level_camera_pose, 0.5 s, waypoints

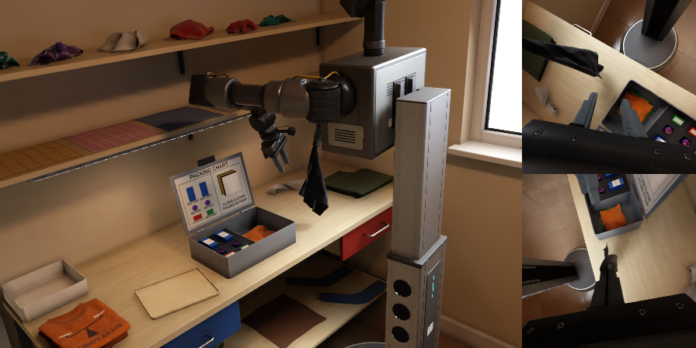R 177 615 1867, -33 90 -27, -64 0 77, 2. L 41 652 1745, 32 93 18, -44 32 -84, 40. Base. Camera 1746, -3 36 93, 100 7 0
R544654717467590473436500577002 L510663686532593518456532416040 B500500500

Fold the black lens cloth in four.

R544650716484598486437500577004 L511668687553582522487533407040
